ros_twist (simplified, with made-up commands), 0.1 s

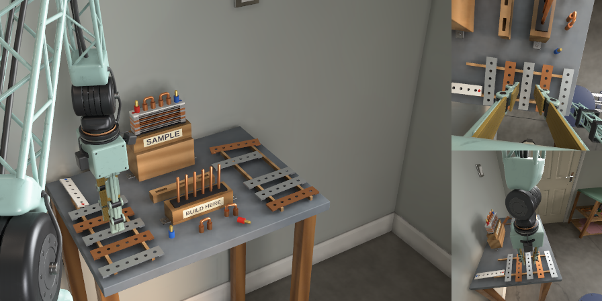R 568 -310 858, 0 -1 -100, -100 0 0, 44. Base. Camera -597 18 1795, 74 -41 -53, -49 -87 -1

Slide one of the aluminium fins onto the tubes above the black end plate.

twist: {linear: {x: 0.000, y: 0.000, z: 0.000}, angular: {x: 0.00, y: 0.00, z: 0.00}}
gripper: {position: 0.044}
cmd_vel: {linear: {x: 0.000, y: 0.000}, angular: {z: 0.00}}
